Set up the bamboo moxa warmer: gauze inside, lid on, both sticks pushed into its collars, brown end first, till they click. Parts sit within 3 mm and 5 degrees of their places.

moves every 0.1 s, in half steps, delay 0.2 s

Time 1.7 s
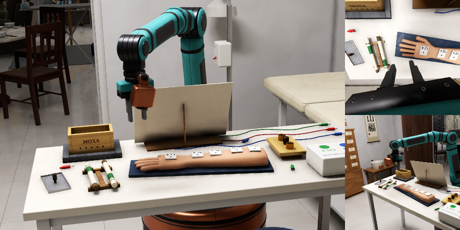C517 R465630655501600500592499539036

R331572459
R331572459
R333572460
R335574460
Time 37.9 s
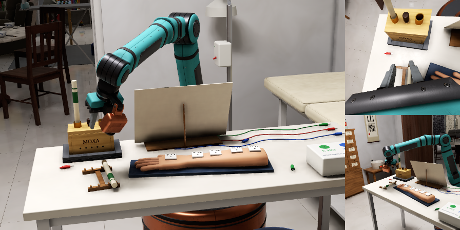C517 R435638662473591531585508551035

R534606433457530469500
R519586462474518481500
R510564482
R506538494
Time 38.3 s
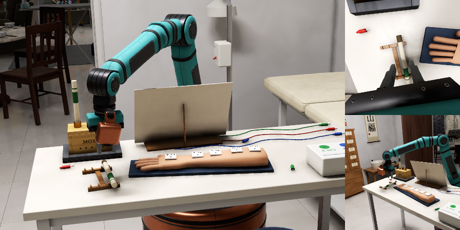C517 R442655648497600504595501531035

hold
R502506500
hold
hold
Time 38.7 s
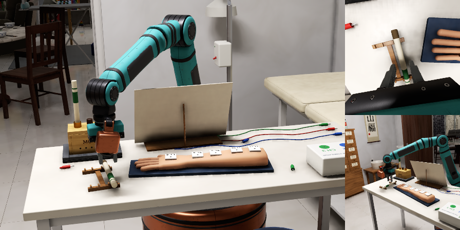C517 R443661646501600500596500528035

hold
R500510502500500502500
R500524502
R500542502
R500550500
